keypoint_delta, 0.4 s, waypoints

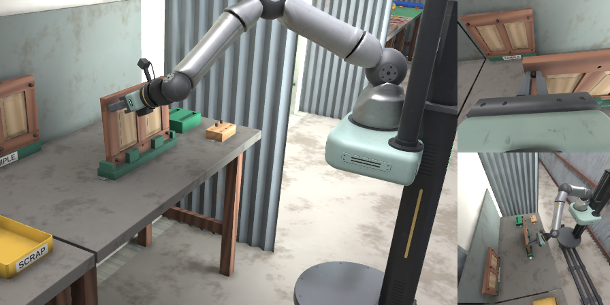R -293 475 1396, -81 43 41, 45 0 89, 10. Base. Camera 690, 2 39 92, 100 -6 0

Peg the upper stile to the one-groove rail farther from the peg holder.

R500500502504500509496500491 B500500500
